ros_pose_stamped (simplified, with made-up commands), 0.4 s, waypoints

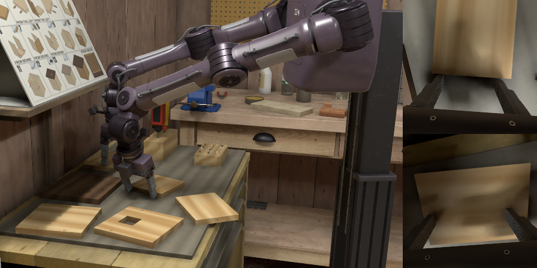R 632 -326 40, 7 -3 -100, -43 -90 0, 110. L 546 -34 30, -22 -25 -94, -77 63 1, 80. Base. Camera 568 1449 595, -13 -96 -26, -99 12 2
right_pose: {position: {x: 0.6319, y: -0.3259, z: 0.0405}, orientation: {x: 0.974, y: -0.222, z: 0.036, w: 0.008}}
right_gripper: {position: 0.1097}
left_pose: {position: {x: 0.5456, y: -0.0338, z: 0.0298}, orientation: {x: 0.423, y: -0.890, z: 0.069, w: 0.154}}
left_gripper: {position: 0.0800}
base: {forward: 0.0000, left: 0.0000, turn_left: 0.000}

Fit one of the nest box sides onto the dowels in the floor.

right_pose: {position: {x: 0.6115, y: -0.2689, z: 0.0288}, orientation: {x: 0.956, y: -0.294, z: 0.007, w: 0.002}}
right_gripper: {position: 0.1100}
left_pose: {position: {x: 0.5464, y: -0.0344, z: 0.0297}, orientation: {x: 0.422, y: -0.891, z: 0.071, w: 0.154}}
base: {forward: 0.0002, left: 0.0001, turn_left: 0.001}
